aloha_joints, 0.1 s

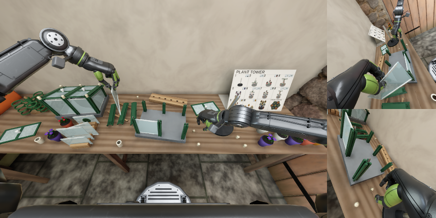R joints 86 68 -107 126 49 -44 46, 420 -207 144, 1 0 -100, 87 49 1, 15, tips 15 25 124, 15 67 126, 6 44 74, -10 40 66, -21 39 59. L joints 94 56 -80 85 118 -74 -42, 510 235 335, -1 -5 -100, -31 95 -5, 0, tips 15 -39 124, 23 -52 125, 5 -51 125, -10 -43 56, -22 -42 51. Torso joints 443. Base. Head 0 49. Camera 101 0 649, 66 0 -75, 0 -100 0
[1.639, 0.979, -1.395, 1.489, 2.068, -1.298, -0.737, 0.00, 0.015, -0.039, 0.124, 0.023, -0.052, 0.125, 0.005, -0.051, 0.125, -0.010, -0.043, 0.056, -0.022, -0.042, 0.051, 1.498, 1.181, -1.875, 2.193, 0.855, -0.765, 0.795, 0.16, 0.015, 0.025, 0.124, 0.015, 0.067, 0.126, 0.006, 0.044, 0.074, -0.010, 0.040, 0.066, -0.021, 0.039, 0.059, 0.443, 0.000, 0.000, 0.000, -0.001, 0.851]

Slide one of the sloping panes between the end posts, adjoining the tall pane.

[1.619, 0.875, -1.369, 1.411, 2.103, -1.355, -0.856, 0.00, 0.016, -0.057, 0.117, 0.021, -0.045, 0.122, 0.005, -0.043, 0.121, -0.010, -0.043, 0.056, -0.022, -0.042, 0.050, 1.498, 1.182, -1.875, 2.193, 0.855, -0.765, 0.795, 0.15, 0.015, 0.026, 0.125, 0.015, 0.068, 0.126, 0.006, 0.043, 0.074, -0.010, 0.040, 0.066, -0.021, 0.039, 0.060, 0.443, 0.000, 0.000, 0.000, 0.000, 0.851]
